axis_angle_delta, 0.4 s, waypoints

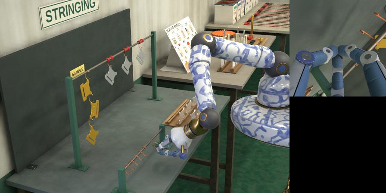R 411 413 62, 75 0 -67, 67 1 75, 0, tips 0 -8 147, 7 4 147, -7 4 147. Base. Camera -136 1674 855, 40 -83 -38, -91 -42 -4

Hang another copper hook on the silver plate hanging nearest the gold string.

position: -0.2 0.0 3.5; rotation: -0.48 -0.17 -0.86 0.3; gripper: 0.0; thumb: 0.0 0.1 0.0; index: -0.4 -0.2 -0.2; middle: 0.2 -0.1 -0.1
base: 0.0 0.0 0.0
